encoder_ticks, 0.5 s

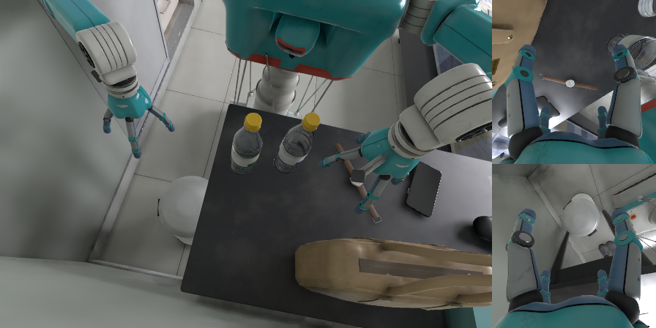R joints 60 76 -41 115 86 -94 -56, 458 -339 809, 12 2 -99, -29 96 -2, 126, tips 0 -73 123, 72 0 123, 0 72 123, -72 0 123. L joints 104 47 -67 85 -77 102 -28, 511 143 929, 0 0 -100, 0 -100 0, 126, tips 0 73 123, 73 0 123, 0 -73 123, -73 0 123. Torso joints 263. Camera 732 -90 1348, -41 3 -91, -18 98 11
2734,2915,1587,3356,3030,979,1407,126,0,-73,123,72,0,123,0,72,123,-72,0,123,3231,2584,1286,3014,1172,3208,1733,126,0,73,123,73,0,123,0,-73,123,-73,0,123,263

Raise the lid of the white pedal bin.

2629,2899,1555,3419,2886,1137,1239,126,0,-73,123,72,0,123,0,72,123,-72,0,123,3225,2602,1289,3029,1174,3209,1729,126,0,73,123,73,0,123,0,-73,123,-73,0,123,263
